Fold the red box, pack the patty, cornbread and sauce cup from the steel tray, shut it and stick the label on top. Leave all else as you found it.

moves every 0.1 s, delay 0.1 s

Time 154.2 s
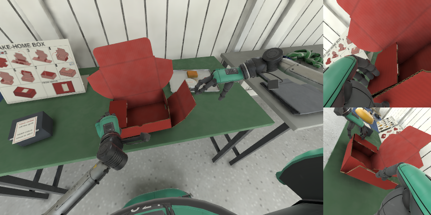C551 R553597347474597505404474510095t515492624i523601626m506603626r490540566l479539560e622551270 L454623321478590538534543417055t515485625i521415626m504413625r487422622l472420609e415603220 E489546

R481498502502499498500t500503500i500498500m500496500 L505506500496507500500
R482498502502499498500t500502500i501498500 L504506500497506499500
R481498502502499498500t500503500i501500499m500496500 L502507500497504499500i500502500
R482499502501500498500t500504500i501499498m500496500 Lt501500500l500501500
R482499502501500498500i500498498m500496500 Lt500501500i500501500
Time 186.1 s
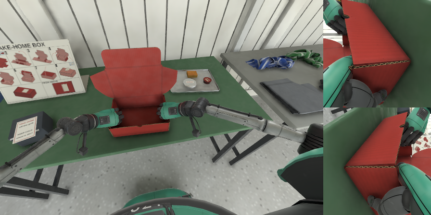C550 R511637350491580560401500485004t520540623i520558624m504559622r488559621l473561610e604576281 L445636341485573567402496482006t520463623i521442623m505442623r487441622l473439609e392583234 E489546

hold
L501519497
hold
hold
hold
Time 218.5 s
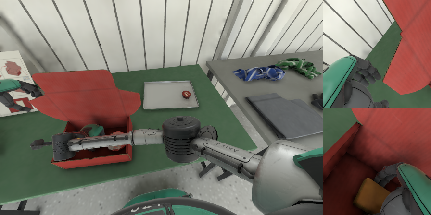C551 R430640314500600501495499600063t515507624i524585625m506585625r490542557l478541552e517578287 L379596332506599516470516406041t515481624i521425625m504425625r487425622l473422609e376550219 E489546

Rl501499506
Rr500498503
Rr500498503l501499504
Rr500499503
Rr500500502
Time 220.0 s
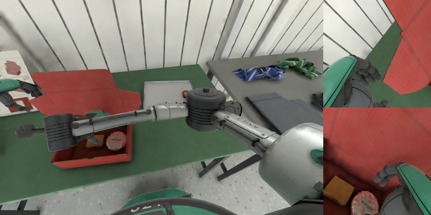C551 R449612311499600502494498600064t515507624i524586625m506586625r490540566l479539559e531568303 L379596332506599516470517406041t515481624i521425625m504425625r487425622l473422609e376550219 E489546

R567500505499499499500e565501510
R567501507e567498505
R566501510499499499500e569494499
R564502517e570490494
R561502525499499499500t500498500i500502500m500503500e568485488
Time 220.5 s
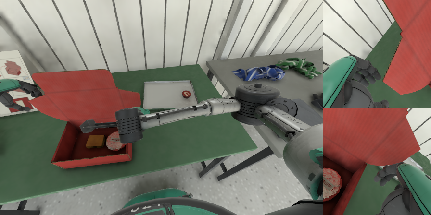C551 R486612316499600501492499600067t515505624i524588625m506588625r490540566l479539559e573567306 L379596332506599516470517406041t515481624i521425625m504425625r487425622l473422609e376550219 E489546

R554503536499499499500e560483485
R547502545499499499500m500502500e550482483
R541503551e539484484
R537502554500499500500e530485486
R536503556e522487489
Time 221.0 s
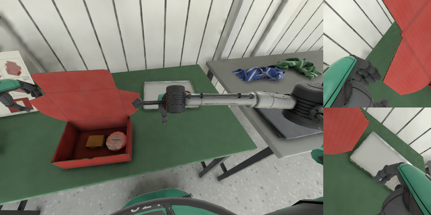C551 R508613336500600500490500600071t515504624i524590625m506590625r490540566l479539559e594560300 L379596332506599516470517406041t515481624i521425625m504425625r487425622l473422609e376550219 E489546

R535503556t500497500i500503500m500502500
R535502556501499500500i500504500m500503500
R535502556i500502500m500502500
R535503556
R535503555500500500500t500499500i500501500m500501500
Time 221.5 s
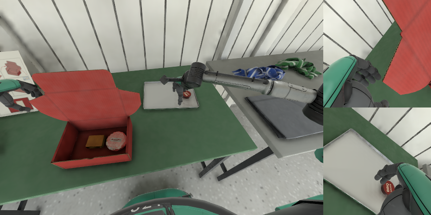C551 R527615365500600500489500599076t515501624i524593625m506593625r490540566l479539559e602555296 L379596332506599516470517406041t515481624i521425625m504425625r487425622l473422609e376550219 E489546

R533503552i500501500
R528502546501499500500e492496508
R519502532
R511501518
R503500507
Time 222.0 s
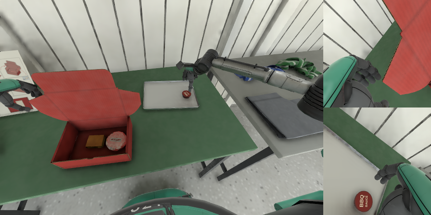C551 R542616387500600500488500599078t515500624i524593625m506593625r490540566l479539559e599553299 L379596332506599515470516406041t515481624i521425625m504425625r487425622l473422609e376550219 E489546

hold
hold
R500500500
R501503500
R502513501
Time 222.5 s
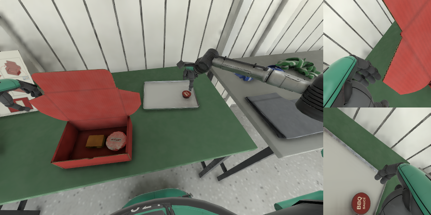C551 R542616388500600500488500599078t515500624i524593625m506593625r490540566l479539559e599553299 L379596332506599516470516406041t515481624i521425625m504425625r487425622l473422609e376550219 E489546

R504525502
R504536502
R504540502
R502535501
R501527500
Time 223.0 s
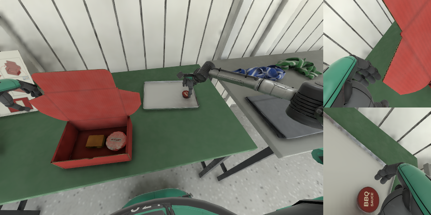C551 R544633389500600500488500599078t515500624i524593625m506593625r490540566l479539559e595560299 L379596332506599515470516406041t515481624i521425625m504425625r487425622l473422609e376550219 E489546

R500520499
R500516499
R500509500
hold
hold
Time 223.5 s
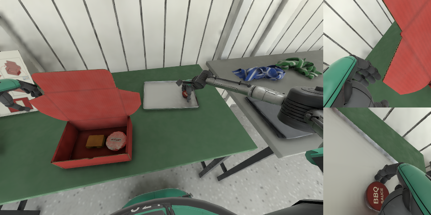C551 R544639389500600500487500599078t515500624i524593625m507593625r490540566l479539559e593563299 L379596332506599516470517406041t515481624i521425625m504425625r487425622l473422609e376550219 E489546

Rt500503500i500497500m500497500
Rt500505500i500495500m500495500
Rt500505500i500495500
Rt500505500i500495500m500495500
Rt500505500i500495500m500495500
Rt500505500i500495500m500495500
Rt500505500i500495500m500495501
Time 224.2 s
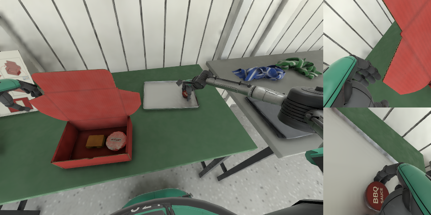C551 R544639389500600500488500599063t515508624i524585625m507587625r490540566l479539559e593563299 L379596332506599516470516406041t515481624i521425625m504425625r487425622l473422609e376550219 E489546

Rt500504500i500495500m500495501
Rt500504500i500495500m500495500
Rt500504500i500495500m500495500
Rt500504500i500495500m500495500
Rt500504500i500495500m500495500
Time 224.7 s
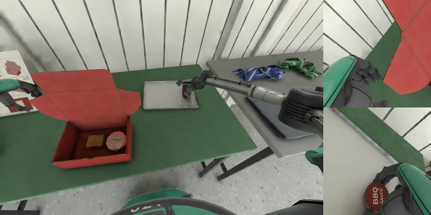C551 R544639389500600500488500599051t515513624i524578625m507581625r490540566l479539559e593563299 L379596332506599516470516406041t515481624i521425625m504425625r487425622l473422609e376550219 E489546

Rt500504500i500495500m500495500
Rt500499500i499500500m500495500
Rt500502500i499499500m500499500
Rt500508499i499496499m500498499r500500499l500500499
Rt501515498i500494499m500496499r500500497l501500497
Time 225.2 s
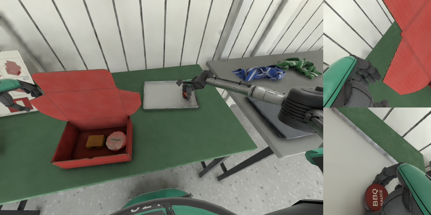C551 R544639389500600500488500599047t515514624i523576625m507577625r490540565l479539559e593563299 L379596332506599516470516406041t515481624i521425625m504425625r487425622l473422609e376550219 E489546

Rt501516498i500493499m500494499
Ri500492499m500493499r500500497
Rr500500497l501500497
Ri499491499
Rt501514498r500500497
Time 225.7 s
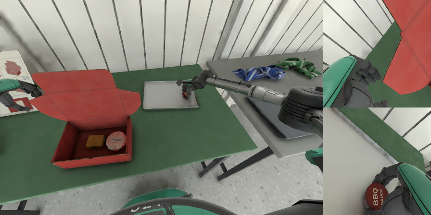C551 R544639389500600500488500599045t515516624i524575625m507577625r490540561l479539555e593563299 L379596332506599516470516406041t515481624i521425625m504425625r487425622l473422609e376550219 E489546

Rr500501497l500500498
R500498500
R500487500e504492501
R500473500r499501498l500501499e508486501
R498456498e512482499
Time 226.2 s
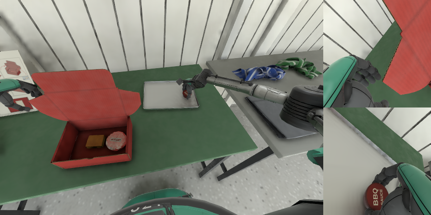C551 R544634389500600500488500599044t515516624i524575626m507577625r490541558l479539553e595560299 L379596332506599515470516406041t515481624i521425625m504425625r487425622l473422609e376550219 E489546

R495448493e514480497
R487452480500496500500r500501499l500501499
R478464466499492500500
R471479455499490500500
R468490451499489500500
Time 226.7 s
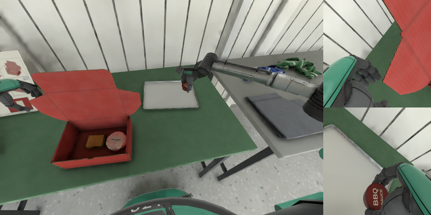C551 R536614377500600501479500598044t515516624i524575626m507577625r490542556l478541551e603553296 L379596332506599516470516406041t515481624i521425625m504425625r487425622l473422609e376550219 E489546

R467497448499489500500
R467498448500489500500
R467498448500489500500
R467498449499489500500e500501500
R467498449499489501500e497501502
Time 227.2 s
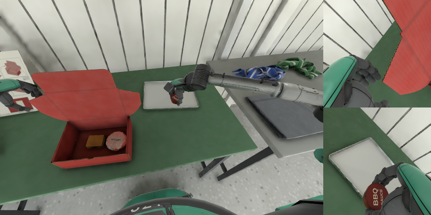C551 R520613353500600501463499593044t515516624i524575626m507577625r490542556l478541551e606554293 L379596332506599515470516406041t515481624i521425625m504425625r487425622l473422609e376550219 E489546

R467498449499489500500e494504504
R467498449499490500500e490506507
R466498450499490500500
R463498453500489500500
R459498457500488500500
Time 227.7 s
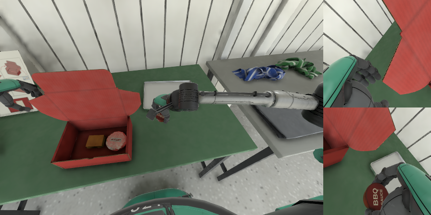C551 R500612325500600500444500583044t515516624i524575626m507577625r490542556l478541551e599557297 L379596332506599515470516406041t515481624i521425625m504425625r487425622l473422609e376550219 E489546

R454498462499488500500
R450498468499487500500e457510521
R446498475500487501500e451508520
R443498481500487501500e448507517
R442499484500487500500e446506513
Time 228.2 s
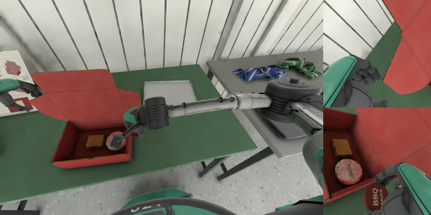C551 R474612309500600500427500568044t515516624i524575626m507577625r490542556l478541551e577563307 L379596332505599515470516406041t515481624i521425625m504425625r487425622l473422609e376550219 E489546

R442498485500487500500e446503509
R442498486500487501500e447501505
R442498486500487501500e447500501
R441499486500487501500e447499497
R442499487500488501500e448498493
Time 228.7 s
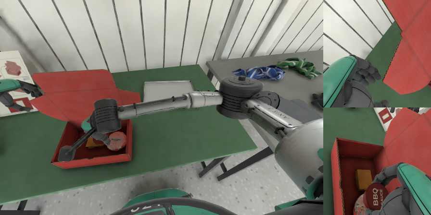C551 R443612302501600500413501549044t515516624i524575626m507577625r490542556l478541551e548564309 L379596332505599515470516406041t515481624i521425625m504425625r487425622l473422609e376550219 E489546

R446505488500488501500e453500490
R453513489500489502500e460503487
R469527493500493502500
R484538497
R495543500e497528485
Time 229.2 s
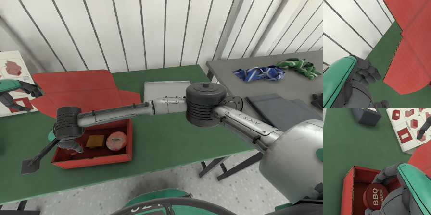C551 R424620297501600499406501535044t515516624i524575626m507577625r490542556l478541551e531565304 L379596332506599516470517406041t515481624i521425625m504425625r487425622l473422609e376550219 E489546

R500541501e501529485
R501533502e502522488
R501524502e501516490
R500518501e502516489
R501515500t501511499i499494499m499495499r500501500l500501500e501513491
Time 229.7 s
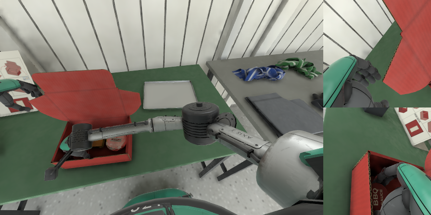C551 R423637297500600499407500535044t515516624i524575626m507577625r490542556l478541551e530578296 L379596332506599516470516406041t515481624i521425625m504425625r487425622l473422609e376550219 E489546

R501509500t500504500i500498500m500498500
Rt500499500i500501500m500501500r500499500l500499500
Rt500499500r500499500l500499500
Rt500499500i500502500m500502500
Rt500498500i500502500m500502500
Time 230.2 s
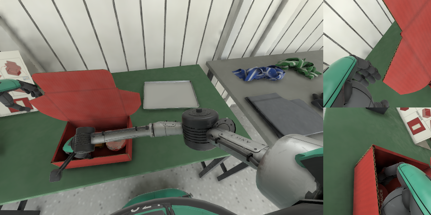C551 R423640297500600500407500536049t515514624i524576626m507579625r490542556l478541551e530579295 L379596332506599516470516406041t515481624i521425625m504425625r487425622l473422609e376550219 E489546

Rt500495500i500507500m500506500r500500501l501500501
Rt500492500i500510500m500508500r500498503
Rt500494500m500506500r500499506l501499505
R500500500r500499504l500499504
Rr500500503
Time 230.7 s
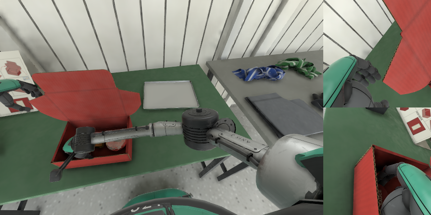C551 R423640298500600500407500536065t515507625i524587626m507586625r490540561l479540555e530579295 L379596332506599516470516406041t515481624i521425625m504425625r487425622l473422609e376550219 E489546

Rr500500502l500500502
Rr500500502
Ri499500500r500500502
Rr500500502l500500502
R500497500r500500502
R501482500r500500502
R501464500l501500501
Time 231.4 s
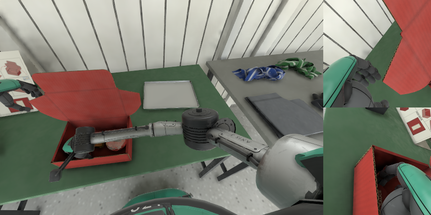C551 R423637297500600500407500536066t515506624i523587626m507587625r490540565l478539559e530578296 L379596332506599516470516406041t515481624i521425625m504425625r487425622l473422609e376550219 E489546

R503447501
R506437502501501500500t500502500i500498500m500499500e504473519
R515434505502505501500t501504500i500499500m500498500e511461527
R524436508503510502500t501510500i500496500m500495499r500500498l500500498e518460526
R531439510504512503500t500503500m500497500r499500500l500499500e523469520
